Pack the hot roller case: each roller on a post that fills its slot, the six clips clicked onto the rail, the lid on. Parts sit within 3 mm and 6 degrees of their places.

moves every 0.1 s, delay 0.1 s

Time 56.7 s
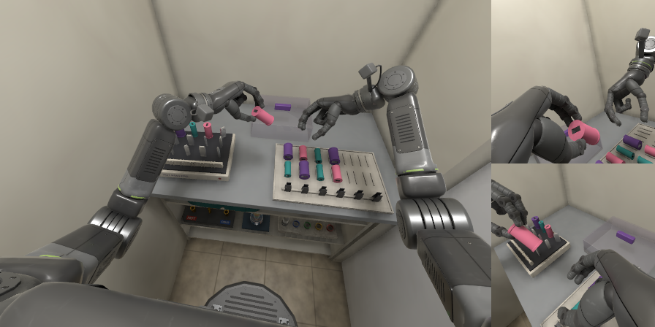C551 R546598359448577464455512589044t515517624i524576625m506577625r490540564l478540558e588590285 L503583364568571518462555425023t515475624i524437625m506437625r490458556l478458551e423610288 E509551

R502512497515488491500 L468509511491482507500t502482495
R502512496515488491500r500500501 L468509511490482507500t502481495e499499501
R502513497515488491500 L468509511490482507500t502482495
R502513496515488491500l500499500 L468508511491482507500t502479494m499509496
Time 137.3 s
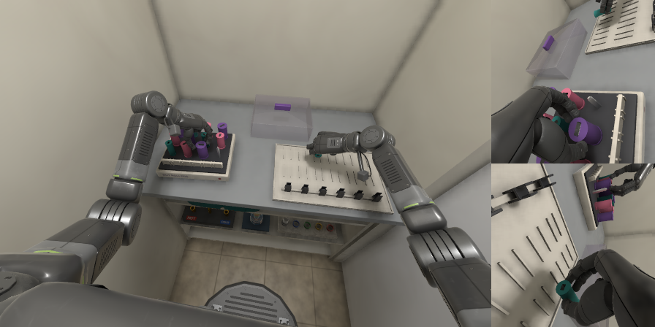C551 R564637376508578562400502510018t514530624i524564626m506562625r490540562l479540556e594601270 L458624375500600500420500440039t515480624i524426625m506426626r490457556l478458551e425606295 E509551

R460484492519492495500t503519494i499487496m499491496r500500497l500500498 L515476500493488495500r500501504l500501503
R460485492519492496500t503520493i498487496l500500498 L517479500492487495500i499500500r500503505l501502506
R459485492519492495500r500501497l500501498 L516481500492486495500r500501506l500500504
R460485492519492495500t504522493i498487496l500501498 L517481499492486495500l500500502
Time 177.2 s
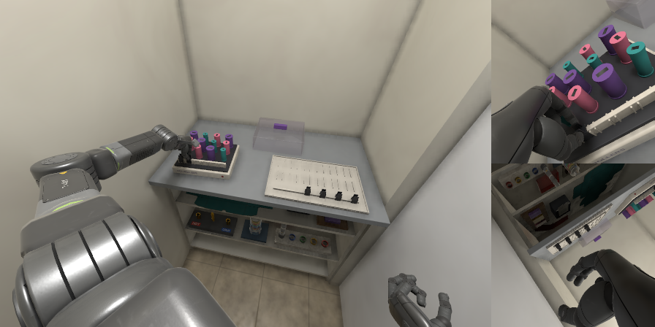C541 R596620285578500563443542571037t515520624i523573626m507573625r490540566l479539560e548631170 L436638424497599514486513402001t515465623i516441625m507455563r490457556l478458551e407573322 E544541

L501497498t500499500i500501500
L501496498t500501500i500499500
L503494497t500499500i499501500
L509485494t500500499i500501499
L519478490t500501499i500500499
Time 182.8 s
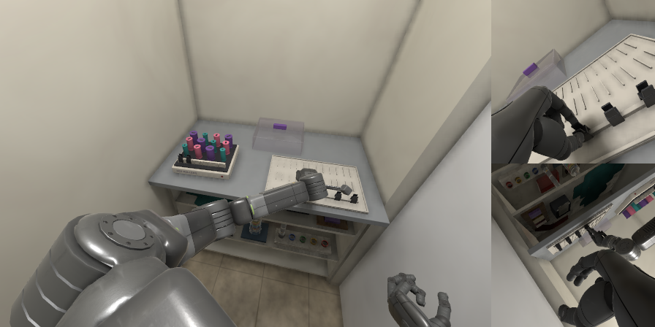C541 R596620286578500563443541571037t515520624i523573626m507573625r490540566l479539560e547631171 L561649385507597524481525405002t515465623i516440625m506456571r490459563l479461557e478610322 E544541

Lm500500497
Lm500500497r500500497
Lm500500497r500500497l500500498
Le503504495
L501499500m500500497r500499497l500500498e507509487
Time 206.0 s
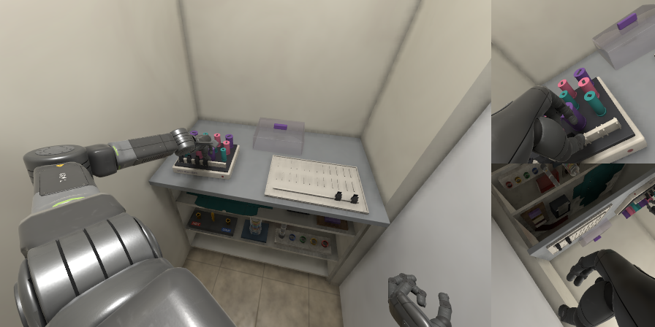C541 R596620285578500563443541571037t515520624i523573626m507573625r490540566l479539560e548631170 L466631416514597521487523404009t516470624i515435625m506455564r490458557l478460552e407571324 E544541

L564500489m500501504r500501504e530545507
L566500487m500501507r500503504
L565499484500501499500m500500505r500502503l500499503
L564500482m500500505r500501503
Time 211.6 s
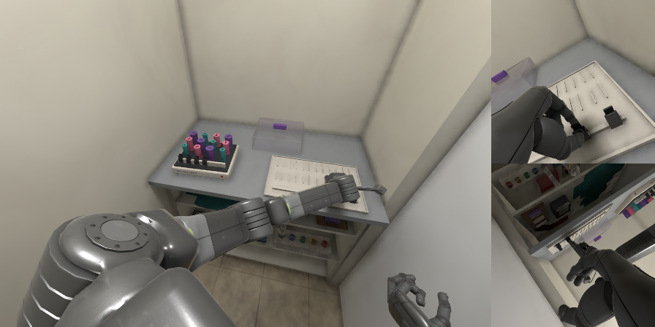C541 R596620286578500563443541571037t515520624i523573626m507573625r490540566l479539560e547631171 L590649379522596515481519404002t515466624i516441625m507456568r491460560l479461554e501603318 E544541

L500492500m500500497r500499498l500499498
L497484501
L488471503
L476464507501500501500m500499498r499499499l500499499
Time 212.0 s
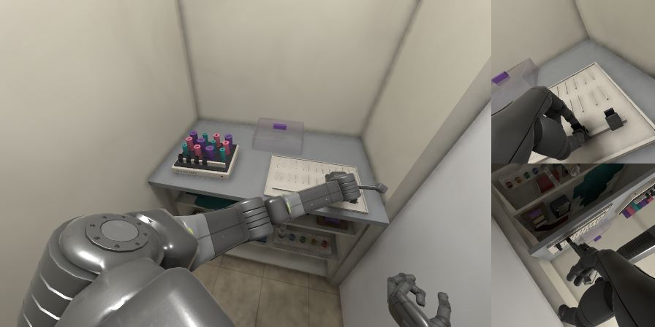C541 R596620286578500563443541571037t515520624i523573626m507573625r490540566l479539560e547631171 L590645379522596515481519404002t515466624i516441625m507456565r491460558l479460552e499603319 E544541

L459470512503500502500
L446483515504499503500e453509517
L439492517504499504500t502485495r500499499l500499499
L439493517503499504500
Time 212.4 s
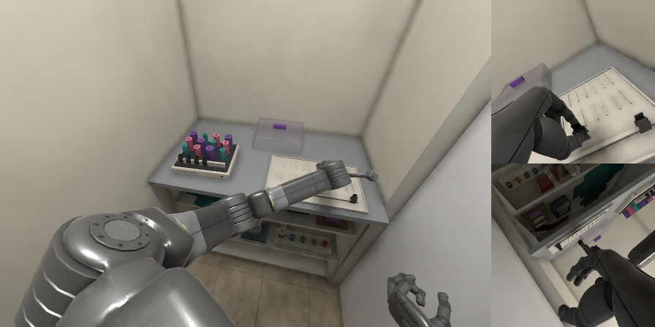C541 R596620286578500563443541571037t515520624i523573626m507573625r490540566l479539560e547631171 L574636384520596519481522404002t515466624i516441625m507455563r490459557l478459551e483606325 E544541

L440493517503499504500
L440493517504499503500r500498499
L439493517504499503500e446496508
L439493517504499504500
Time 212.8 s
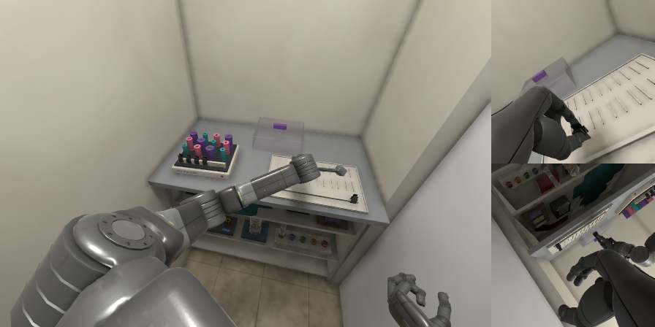C541 R596620286578500563443541571037t515520624i523573626m507573625r490540566l479539560e547631171 L552633391515596524481526405002t515466624i516441625m507455563r490457556l478458551e464606328 E544541

L439492518504499504500
L440493517504499504500
L440492517504499503500
L441493517503499504500
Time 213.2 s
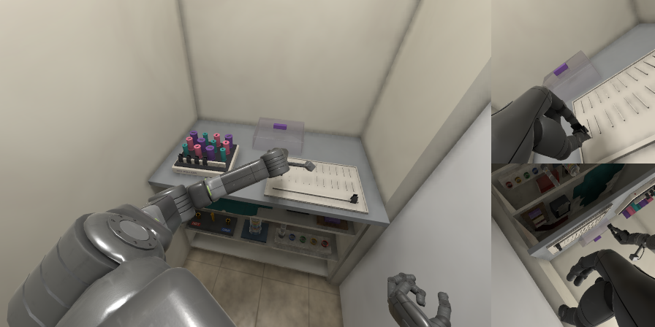C541 R596620286578500563443541571037t515520624i523573626m507573625r490540566l479539560e548631170 L529631397510595529481530407002t515466624i516441625m507455563r490457556l478458551e444602329 E544541

L441492517504499504500e451476499
L441493517504499504500e452472498
L440492517504499503500
L440493517503499503500
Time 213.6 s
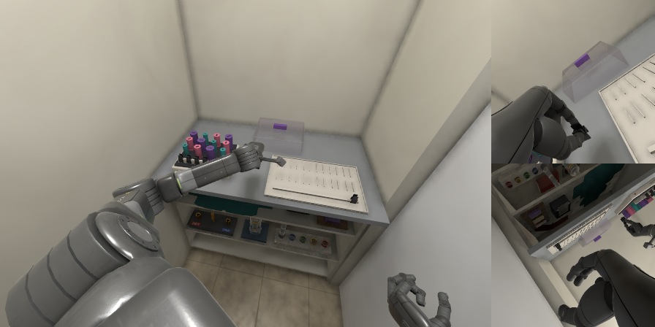C541 R596620286578500563443541571037t515520624i523573626m507573625r490540566l479539560e548631170 L506629404506594534481534408002t515466624i516441625m507455563r490457556l478458551e426593328 E544541

L440494516503499503500
L440495516503499503500
L439495515e463450494
L441497514e469445496
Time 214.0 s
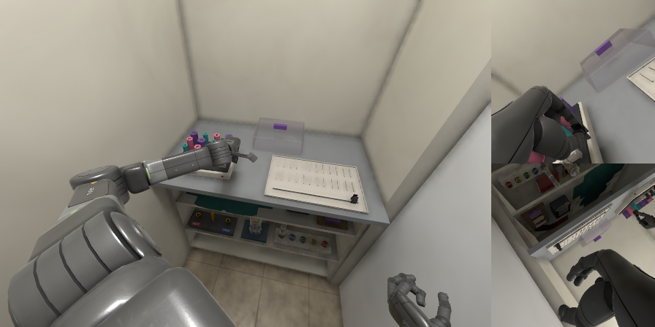C541 R596620286578500563443541571037t515520624i523573626m507573625r490540566l479539560e548631170 L483627411502593537480537409002t515466624i516441625m507455563r490457556l478458551e411578325 E544541

L450505513500500501500e480455498
L462512511
L478511507
hold
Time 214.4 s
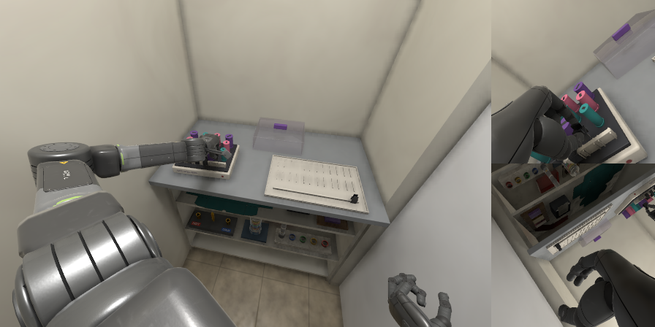C541 R596620285578500563443541571037t515520624i523573626m507573625r490540566l479539560e548631170 L465629415502593537480537409002t515466624i516441625m507455563r490457556l478458551e406565324 E544541

hold
hold
hold
hold
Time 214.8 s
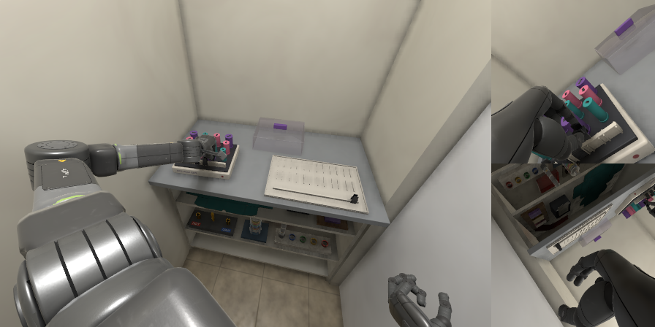C541 R596620285578500563443541571037t515520624i523573626m507573625r490540566l479539560e548631170 L464630416501593538480537409002t515466624i516441625m507455563r490457556l478458551e406565324 E544541

L502499500
hold
L502500500
hold
hold
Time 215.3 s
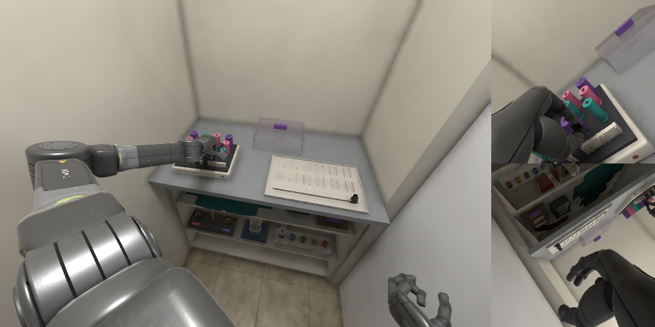C541 R596620285578500563443541571037t515520624i523573626m507573625r490540566l479539560e548631170 L464630416501593537480537409002t515466624i516441625m507455563r490457556l478458551e406566324 E544541

hold
L501503499
L501508498
L501510498
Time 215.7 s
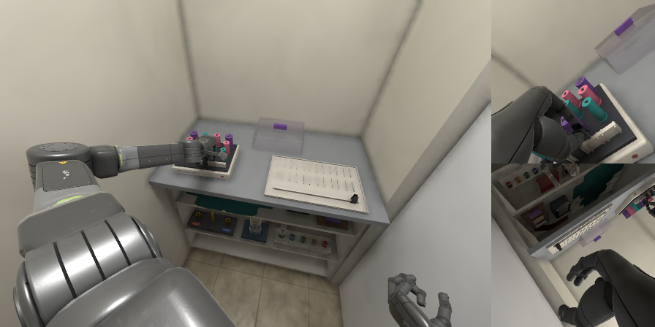C541 R596620285578500563443541571037t515520624i523573626m507573625r490540566l479539560e548631170 L464631416501593537480537409002t515466624i516441625m507455563r490457556l478458551e406568324 E544541

L501507499501500499500
L502503503
L502501506499499500500
L503500508492498502500
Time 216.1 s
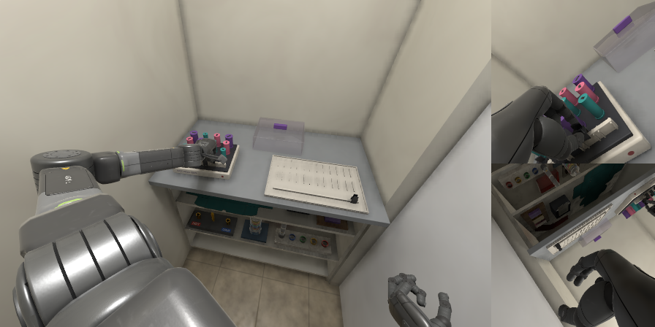C541 R596620285578500563443541571037t515520624i523573626m507573625r490540566l479539560e548631170 L465634416502593538481537409002t515466624i516441625m507455563r490457556l478458551e407571323 E544541

L503500509485496503500
L505498506484496503500
L508499503486497502500
L506501501491498501500
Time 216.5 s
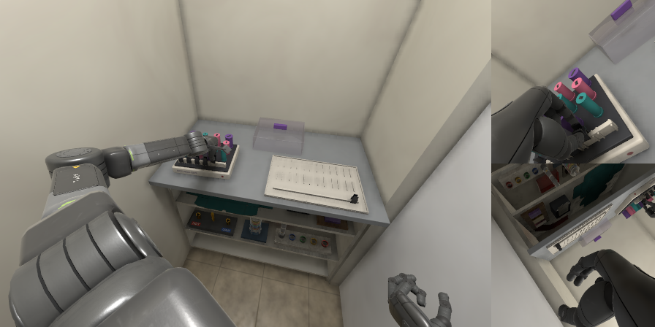C541 R596620285578500563443541571037t515520624i523573626m507573625r490540566l479539560e548631170 L465634418497598521484520403002t515466624i516441625m507455563r490457556l478458551e412573327 E544541

L503504500494499498500
L496505501495499492500t503484495
L493503502495500486500
L493501502496500488500
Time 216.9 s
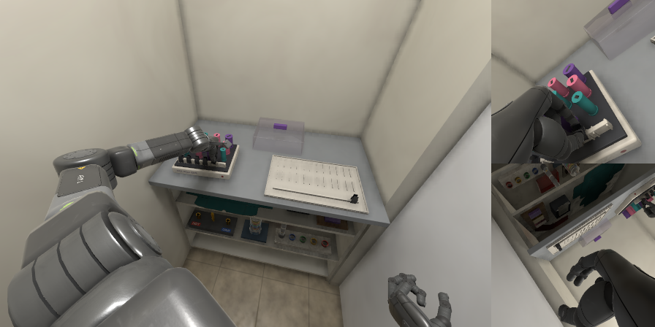C541 R596620285578500563443541571037t515520624i523573626m507573625r490540566l479539560e548631170 L465636418506599513487513402002t515465624i516441625m507455563r490457556l478458551e412573328 E544541

hold
hold
hold
hold
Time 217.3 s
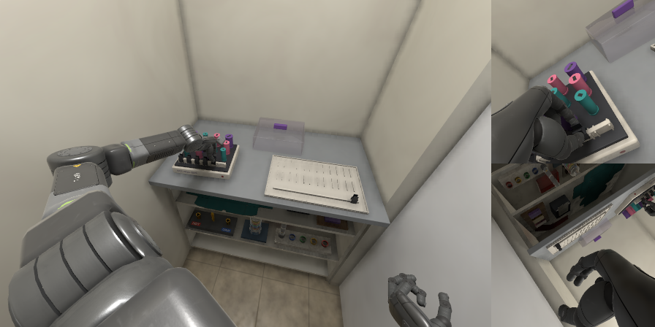C541 R596620285578500563443541571037t515520624i523573626m507573625r490540566l479539560e548631170 L464636419511599511487512402002t515465624i516441625m507455563r490457556l478458551e411571327 E544541

hold
L498504500499500495500t504476490i504523490r500500501l500500501
L496509500498500491500t505470486i506529486
L496515500499499492500t505469485i505530485
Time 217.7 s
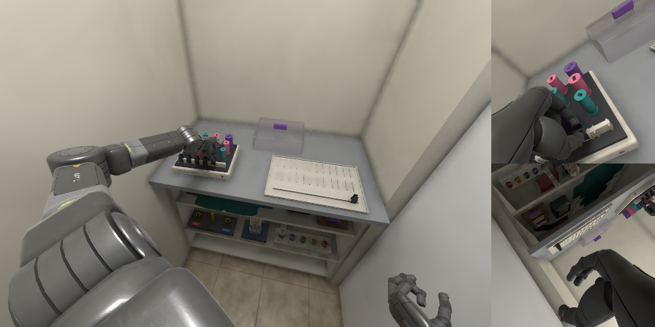C541 R596620285578500563443541571037t515520624i523573626m507573625r490540566l479539560e548631170 L464637419516598510488512401001t516465624i518441625m507455563r490457556l478458551e411571327 E544541

L499516500i504531484r499500499l501500500
L501514499500500499500
L501511499
L501504499
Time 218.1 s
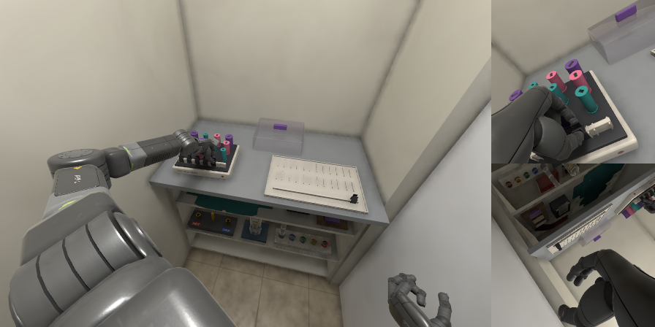C540 R596620286578500563443541571037t515520624i523573626m507573625r490540566l479539560e548631172 L463639420521597511488514402001t516464623i516441625m507455563r489457556l478458551e411573328 E544541

L501496499
L501494499
hold
L502495499
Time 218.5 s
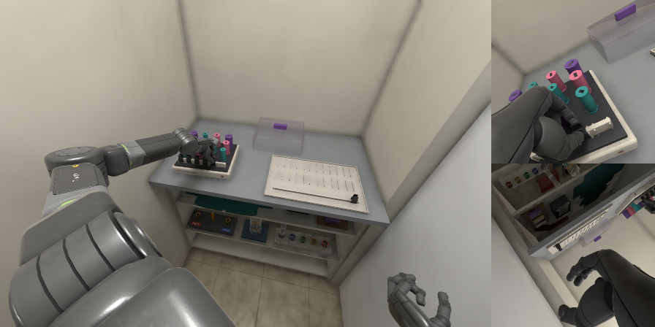C541 R596620285578500563443542571037t515520624i523573626m507573625r490540566l479539560e548631170 L463638418520598509488512401001t516464623i516441625m507455563r489457556l478458551e410571326 E544541

hold
hold
L501496499t502484495i503517494
L501496498t501500500i500501500
Lt500501500i500499500
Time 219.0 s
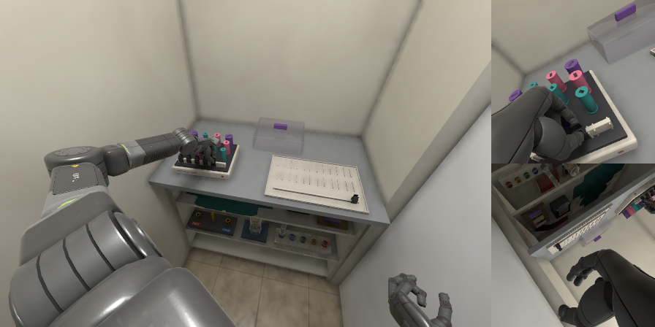C541 R596620285578500563443541571037t515520624i523573626m507573625r490540566l479539560e548631170 L463638419520598510488512401003t515465624i516440626m507455563r489457556l478458551e410571326 E544541

L502494497t500499500i500501500
L508485494t500499499i500501499
L517478490t500500499i500501499
L534481487t500504500i500498499
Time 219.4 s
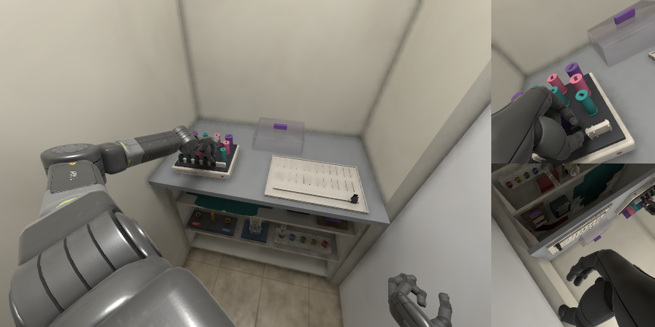C541 R596620285578500563443541571037t515520624i523573626m507573625r490540566l479539560e548631170 L466634417520598510488512401003t515465623i516439625m507455563r489457556l478458551e409568327 E544541

L550491487t500505501i500497500m500501504r500502503l500502502
L561499487r500501503l500501503
L563500487m499501508r500502507l501502506
L561500485500501499500t500501500r500500504l500500504
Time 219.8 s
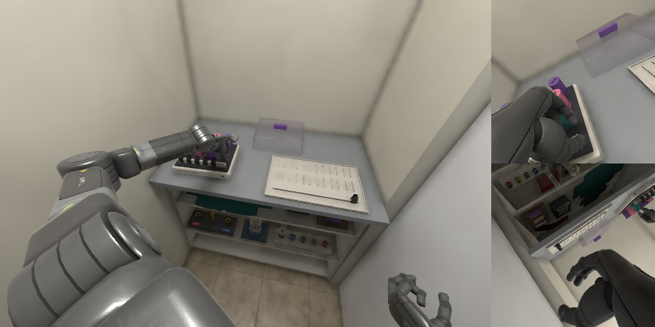C541 R596620285578500563443542571037t515520624i523573626m507573625r490540566l479539560e548631170 L485631413520598510488512401008t515470624i516436625m507456567r490458560l478460554e417579329 E544541

L561501483501501499500t500501500i499499500l500500502
L560501482501501499500m500500502r500500502l500500502
L560501481501501499500m500500502
L559501481501502498500m500500502r500500502e538522505
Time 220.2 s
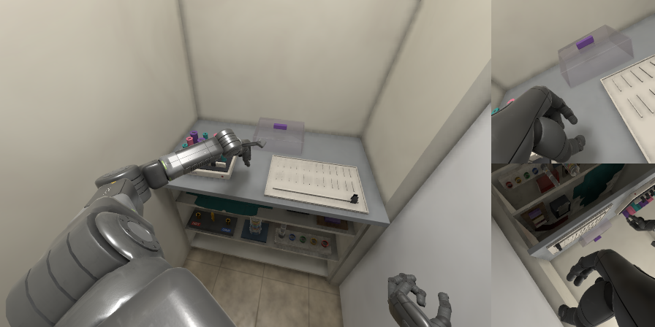C541 R596620285578500563443541571037t515520624i523573626m507573625r490540566l479539560e548631170 L508632406521597510487513402009t515470624i515435625m506457572r490459563l478460558e430591331 E544541

L560501480m500500502r500500502l501500501e539520504
L560501480501502498500e542518503
L560501480r500501501e545518501
L559501481501501498500r500501501l500501501e546515500
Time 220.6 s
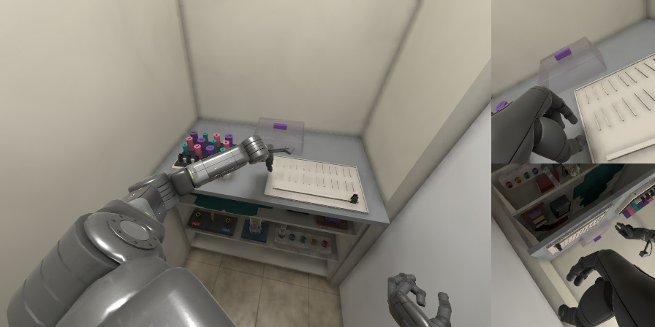C541 R596620286578500563443541571037t515520624i523573626m507573625r490540566l479539560e548631170 L530633399524597511485514402009t515470624i515435625m506457574r490459565l479460559e445598332 E544541

L560501481501501498500
L559501481502501498500
L559501480502502499500
L559501480
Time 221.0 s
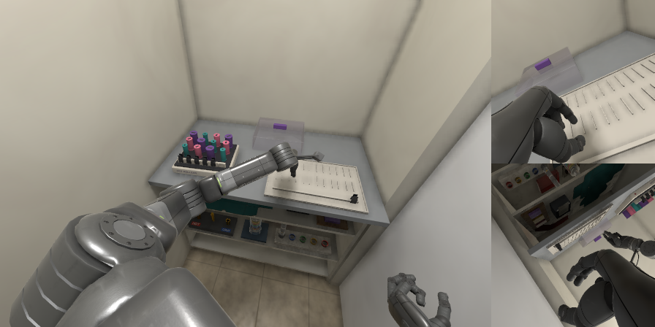C541 R596620286578500563443542571037t515520624i523573626m507573625r490540566l479539560e547631171 L552633392526596512484516403009t515470624i515435625m506457574r490460566l478461560e463603331 E544541

L560501480501502499500
L560501480501501498500e550498492
L559501480501501498500
L558500480501501498500
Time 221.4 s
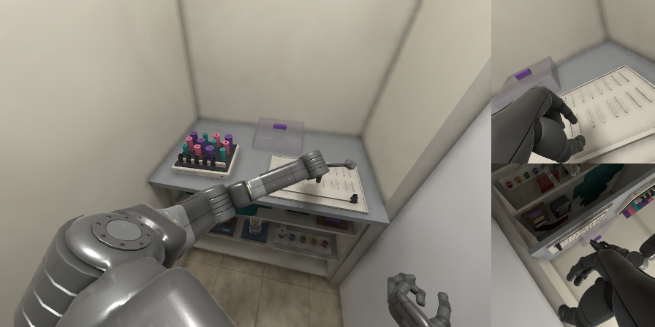C541 R596620286578500563443541571037t515520624i523573626m507573625r490540566l479539560e547631171 L574634385528595512483518403009t515470624i515435625m506457574r490460566l478461560e482602328 E544541

L558501480501501498500
L558501481501501498500
L557503481501502498500
L546512485
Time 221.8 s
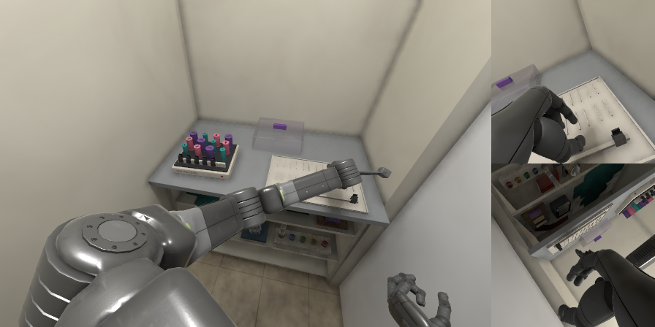C541 R596620286578500563443541571037t515520624i523573626m507573625r490540566l479539560e547631171 L596635378530595513481519404009t515470624i515435625m506457574r490460566l478461560e502598322 E544541

L534521489
L517519495
L506509498
hold
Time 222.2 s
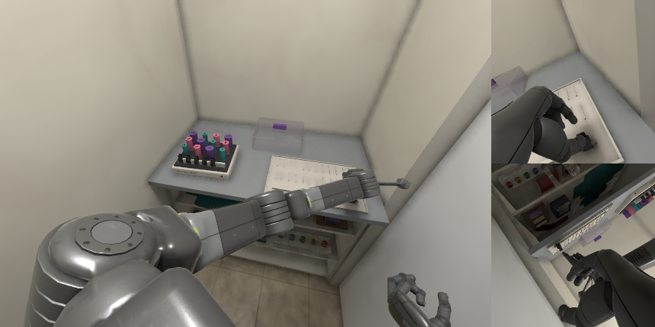C541 R596620286578500563443541571037t515520624i523573626m507573625r490540566l479539560e547631171 L605641376530594513481519404009t515470624i515435625m506457574r490460566l478461560e512594316 E544541

hold
hold
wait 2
L497499499
hold
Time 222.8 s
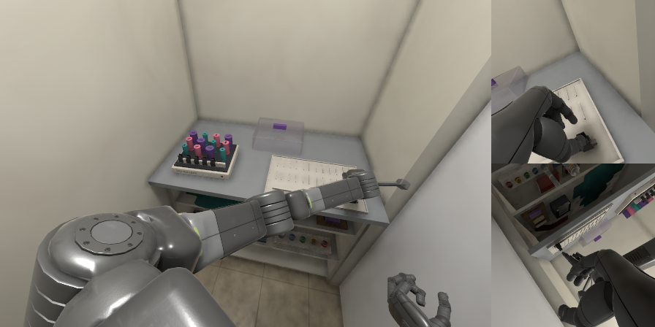C541 R596620286578500563443541571037t515520624i523573626m507573625r490540566l479539560e547631171 L605641376530594513481519404009t515470624i515435625m506457574r490460566l478461560e512594316 E544541

hold
hold
L500498500
hold
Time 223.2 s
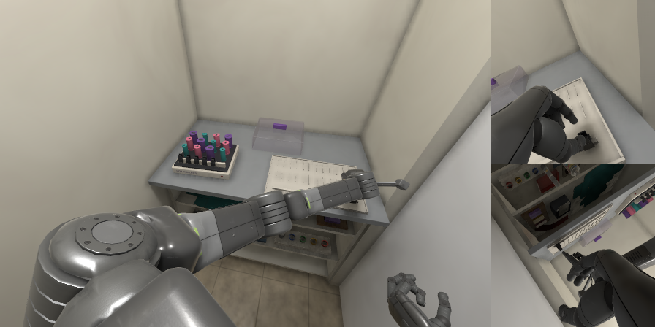C541 R596620286578500563443541571037t515520624i523573626m507573625r490540566l479539560e547631171 L604642376530594513481519404009t515470624i515435625m506457574r490460566l478461560e511595316 E544541

L500503500501500500500
L499512499
L499518499
L499518499
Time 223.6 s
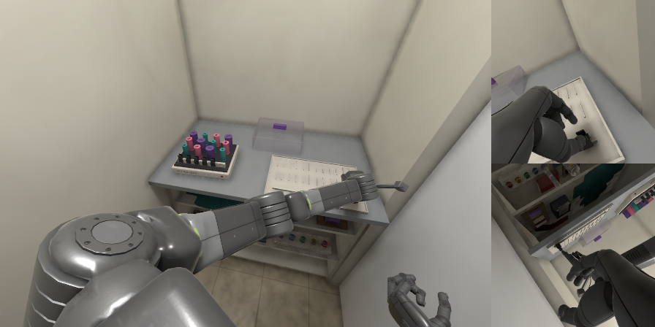C541 R596620286578500563443541571037t515520624i523573626m507573625r490540566l479539560e547631171 L604645376530594513481520404009t515470624i515435625m506457574r490460566l478461560e512595315 E544541

L499511499
L499505499500500499500
hold
L499499500
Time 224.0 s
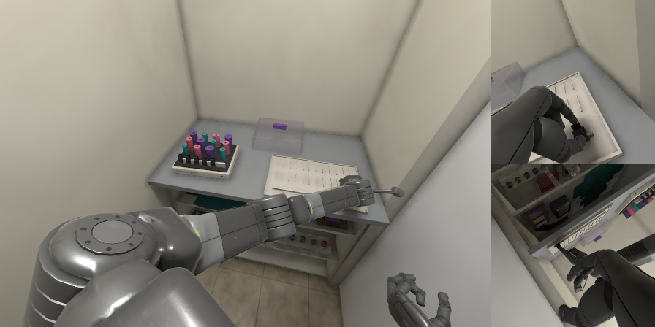C541 R596620286578500563443541571037t515520624i523573626m507573625r490540566l479539560e547631171 L604649375531594513481520404009t515470624i515435625m506457574r490460566l478461560e513595314 E544541

Lt500496500i501504500
hold
Lt500496500i501504500
Lt500496500i500504500
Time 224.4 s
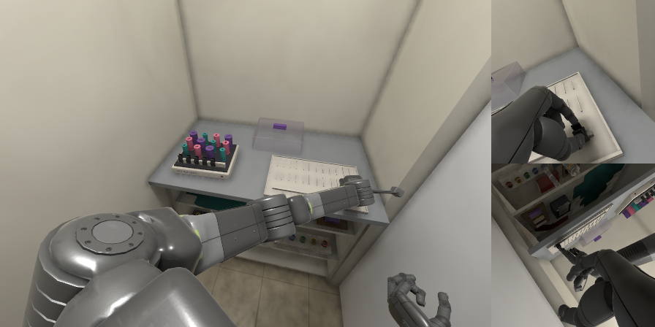C541 R596620286578500563443541571037t515520624i523573626m507573625r490540566l479539560e547631171 L604649376531594513481520404005t515467624i516438625m506457574r490460566l478461560e513595314 E544541

Lt500501500i499500500
Lt500495498i500506498m500500499r500500499l501500499
Lt501488496i502513495m500500497r500500497l501500497
Lt502483494i503516494
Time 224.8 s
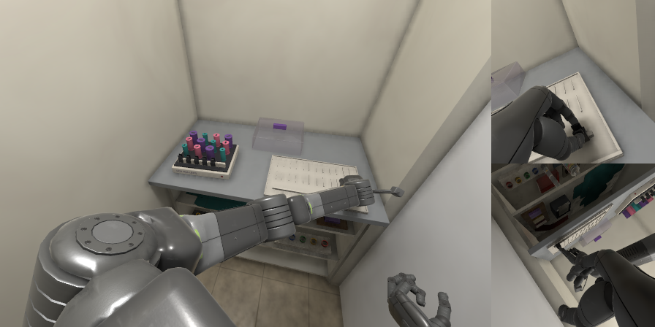C541 R596620286578500563443541571037t515520624i523573626m507573625r490540566l479539560e547631171 L604649376531594513481520404003t515466624i516440625m506457573r490460565l479461559e513595314 E544541

Lm500500497r500500497
Lm500500497r500500497l501499497
Lm500500497
Lt501485495m500500497r500500497
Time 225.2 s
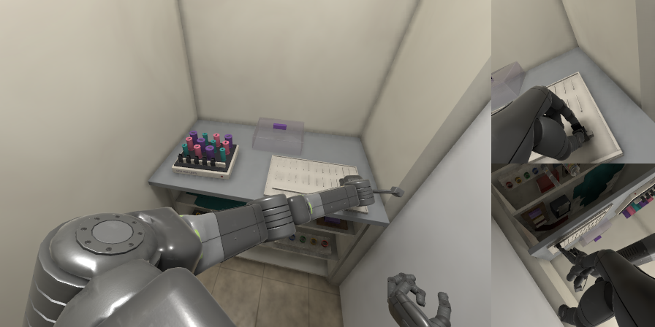C541 R596620286578500563443541571037t515520624i523573626m507573625r490540566l479539560e547631171 L604649375531594513481520404002t515466624i516441625m506457568r490460561l479460555e513595314 E544541

Lm500500497r500499497l500500498
L499498500
L499492500m500500497r500499497l500500498
L498485500
L490472502501500500500e483504513
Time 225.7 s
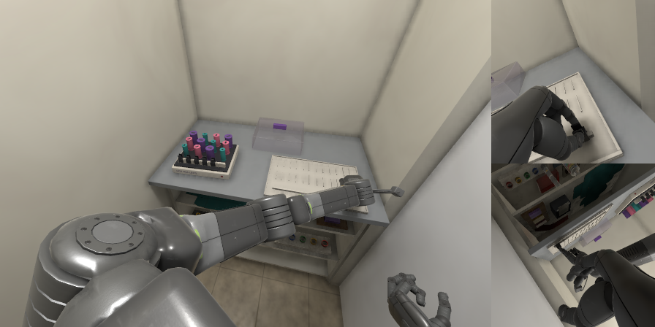C541 R596620286578500563443541571037t515520624i523573626m507573625r490540566l479539560e547631171 L604647376531594513481520404002t515466624i516441625m507456565r490459558l479460553e512595315 E544541

L479465505501500501500m500499498r500499499l500499499e472507519
L462470511502500502500e459513523
L450483514503499503500e452517521
L442492516503499503500t502485495r500499499l500499499
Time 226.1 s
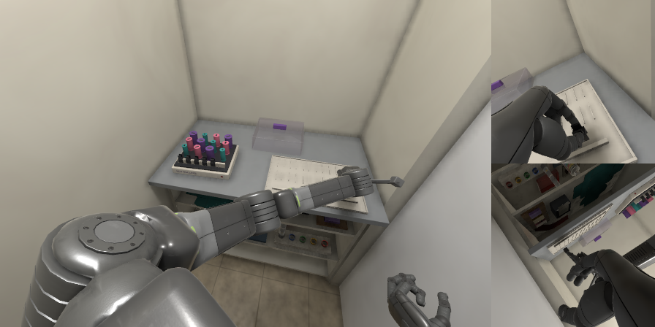C541 R596620286578500563443541571037t515520624i523573626m507573625r490540566l479539560e547631171 L595637378529594515481522404002t515466624i516441625m507456563r490458557l478459551e498600322 E544541

L441493516503499503500
L441493517503500503500
L442493516503500503500
L442493517503499503500e448501512
